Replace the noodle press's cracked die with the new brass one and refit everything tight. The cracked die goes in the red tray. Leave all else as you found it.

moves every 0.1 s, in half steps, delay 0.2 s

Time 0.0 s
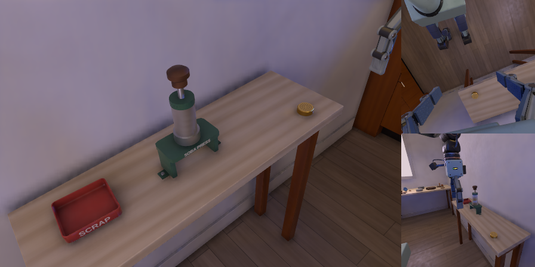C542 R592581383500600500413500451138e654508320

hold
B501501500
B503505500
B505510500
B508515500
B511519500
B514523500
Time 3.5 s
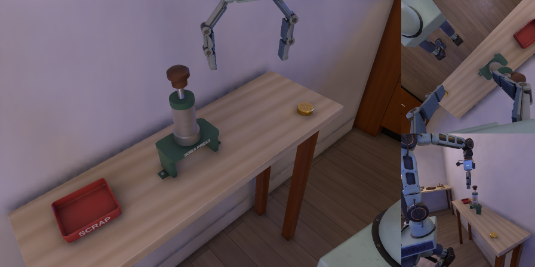C542 R517574384500600500400500497121e581508323

R441488511500602500488
R442490512500602500500
R442492512502602501488
R442496512502602501500
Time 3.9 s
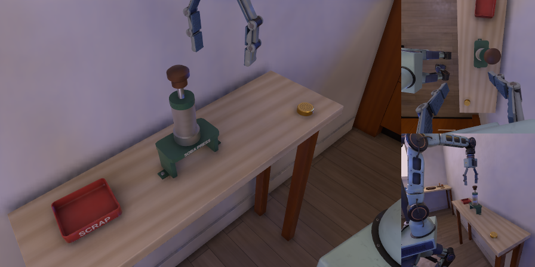C542 R504570387501600500426501567103e572510331

R442498512501602503489
R445504511501598503500
R450508511502590501494
R466514507500568500500
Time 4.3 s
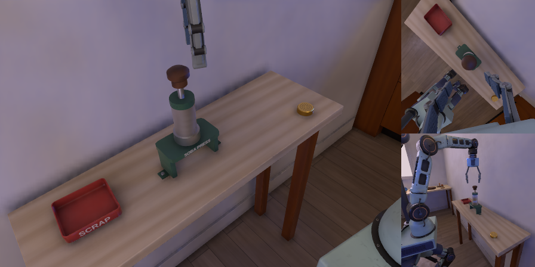C542 R492569389501600500495500600086e561513337

R483516504499548502500e482506496
R495508502501524503500e491500490
R498502499
R500500500500500500500
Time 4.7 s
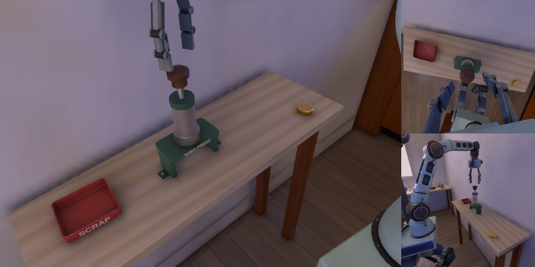C542 R484572391500600500547500588080e553516339

hold
hold
R498520499
R495544496500500500497
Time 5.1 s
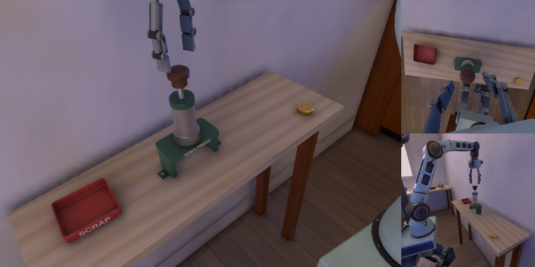C542 R484572391500600500550500587080e553516338

R497568497
R499580497500500500494
R500588500
R500588500
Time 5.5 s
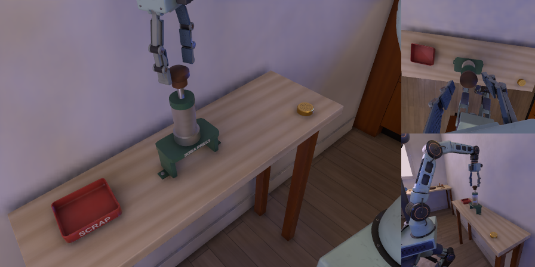C542 R483581390500600500550500587077e553516338

R500582500
R500574500
R500556500
R500536500502500501497
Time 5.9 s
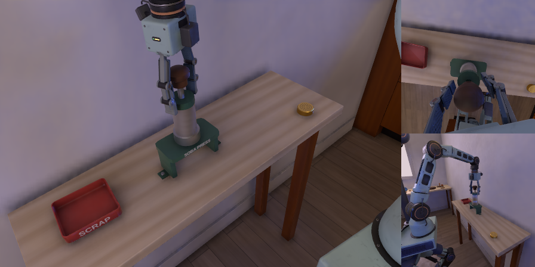C542 R483600390500600500550500587073e552517338

R500516500
hold
R500500500
R500500500500500500460
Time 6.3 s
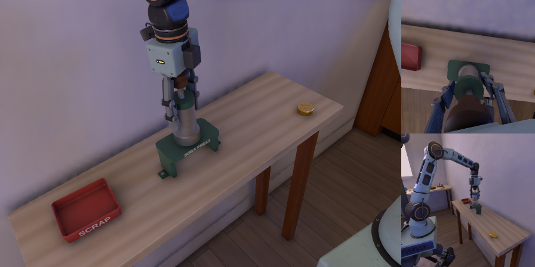C542 R483609390500600500550500587070e551517338

R500500500500500500460
R500500500500500500460
R499500497498500499460
R499500497500500500490
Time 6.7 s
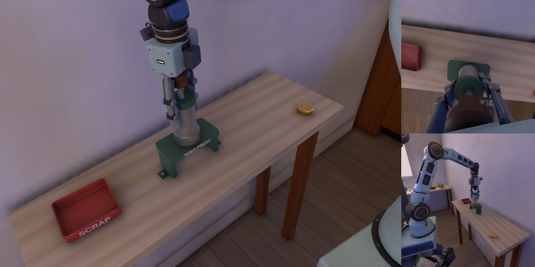C542 R483609391500600501550499587054e551517338

R499500497500500500490
R499500497500500500490
hold
hold
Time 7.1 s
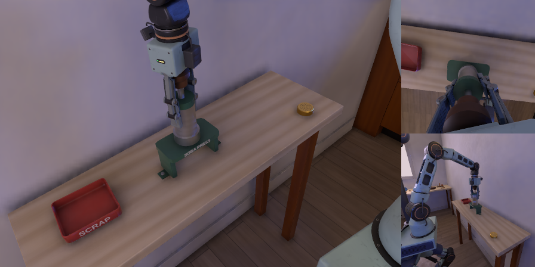C542 R483609391500600500550500587053e551517339

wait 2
R499500497500470500500
R499500497500436500500
R499500497500410500500
R499500497500396500500
R499500497500390500500
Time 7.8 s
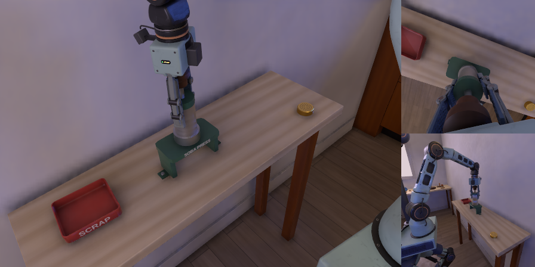C542 R483609391500600500521500598053e552517339

R499500497500388500500
R500500496500388500500
R500502496500388500500
R500502496500388500500
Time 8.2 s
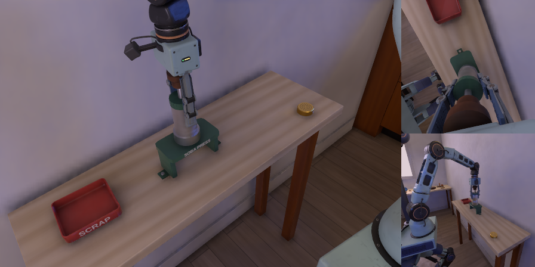C542 R483609391500600500443500582053e553517341

R500502496500390500500
R500502496500390500500
R500502496498390499500
R500502496499390497500
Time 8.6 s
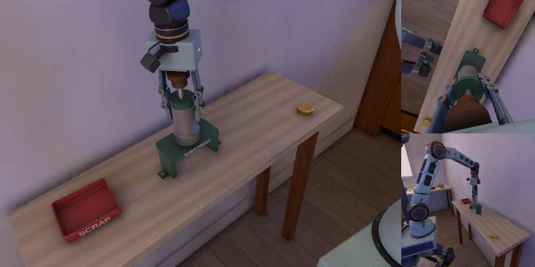C542 R483609391500600500401499513053e555517344

R500502496499390497500
R500502496499390497500
R500502496501390498500
R502504496501390498500
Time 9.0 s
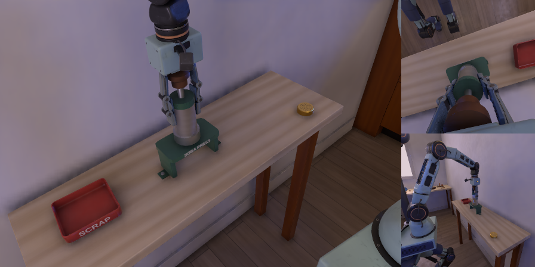C542 R483609391499600500423500436053e557517346

R502504496501388498500
R502504496501388498500
R502504496501388498500
R502504496501390498500
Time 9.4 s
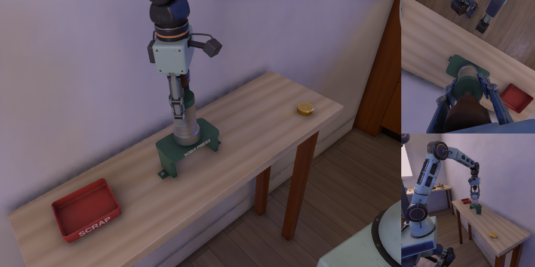C542 R483609391499600500496500400053e559518349

R502504496501390498500
R502504496501388498500
R501504498501388498500e511508524
R501506498500390500500
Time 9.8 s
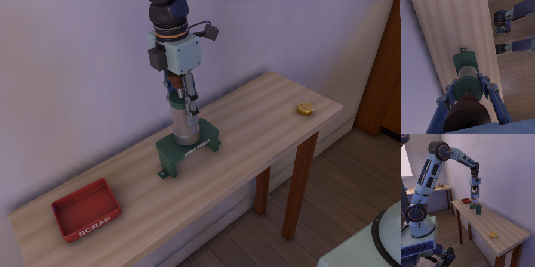C542 R483608391500600500571500430053e560519353

R501506498498390499500
R501506498498390499500
R501506498498392499500
R501506498499410497500
